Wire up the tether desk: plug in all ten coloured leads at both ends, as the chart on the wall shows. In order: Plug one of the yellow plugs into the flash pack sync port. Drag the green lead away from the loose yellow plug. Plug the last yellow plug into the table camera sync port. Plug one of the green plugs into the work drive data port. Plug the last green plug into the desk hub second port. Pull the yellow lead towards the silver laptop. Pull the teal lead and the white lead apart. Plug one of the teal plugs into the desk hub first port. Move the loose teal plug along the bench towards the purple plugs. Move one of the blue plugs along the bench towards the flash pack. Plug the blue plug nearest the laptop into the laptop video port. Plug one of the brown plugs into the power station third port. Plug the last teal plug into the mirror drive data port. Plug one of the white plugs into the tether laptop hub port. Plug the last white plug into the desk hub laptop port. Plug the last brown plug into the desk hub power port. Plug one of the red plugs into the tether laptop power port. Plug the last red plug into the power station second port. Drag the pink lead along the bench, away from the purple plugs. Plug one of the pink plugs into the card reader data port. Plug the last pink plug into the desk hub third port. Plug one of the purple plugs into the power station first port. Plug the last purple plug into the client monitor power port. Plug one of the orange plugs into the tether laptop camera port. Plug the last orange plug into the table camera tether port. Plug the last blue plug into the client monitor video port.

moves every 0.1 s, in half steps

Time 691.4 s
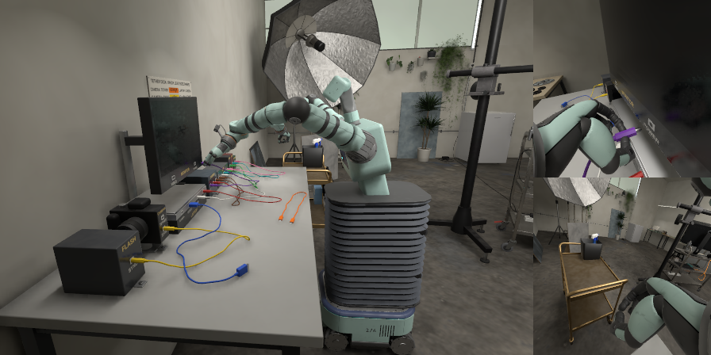C516 R521571693475587543587500550000t514532590i515548592m505536562e569509699 L438564522437577506509500600001t514472590i517454592m506462552e526511501

hold
hold
hold
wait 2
L500496500502500499500
L494498500502494499500
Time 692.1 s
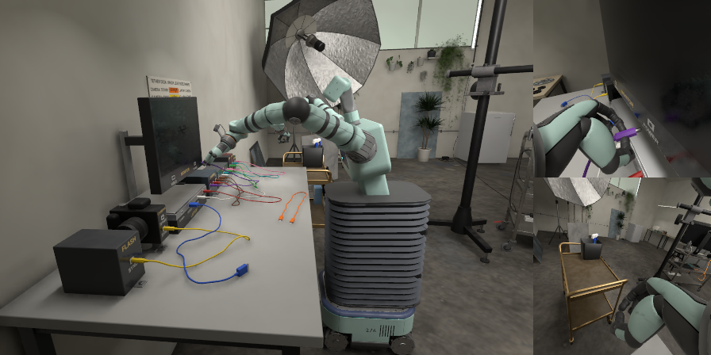C516 R521571693475587543587500550000t514532590i515548592m505536562e569509699 L438564522437577506508499600001t513472590i517454592m506463552e526511501

L490498501501490498500
L488498501501488498500t503487494i502512493
L488498503501488498500t503484492i502514491m500500501
L492498502499492498500t503482490i503516489
L494496500t503480488i504518487
